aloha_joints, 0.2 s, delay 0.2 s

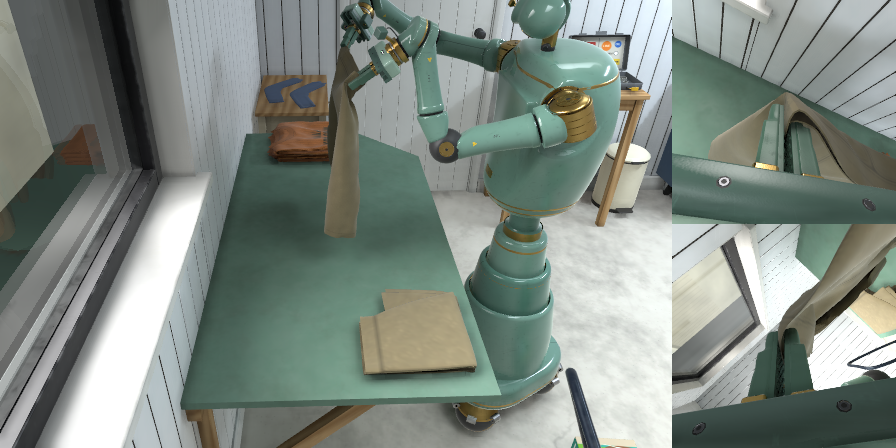R joints 92 45 -54 80 133 -80 109, 590 -183 561, 42 78 -46, -55 -19 -82, 4. L joints 71 -7 -17 100 62 -154 95, 585 113 544, 81 0 -59, 13 -97 18, 3. Torso joints 414. Base. Camera 680 1527 1039, -3 -83 -55, -100 3 0
[1.241, -0.121, -0.299, 1.749, 1.089, -2.684, 1.663, 0.03, 1.597, 0.793, -0.938, 1.397, 2.320, -1.394, 1.899, 0.03, 0.414, 0.000, 0.000, 0.000]

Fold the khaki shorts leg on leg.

[1.269, -0.060, -0.352, 1.746, 1.183, -2.686, 1.459, 0.00, 1.596, 0.794, -0.937, 1.399, 2.320, -1.393, 1.899, 0.05, 0.414, 0.000, 0.000, 0.000]
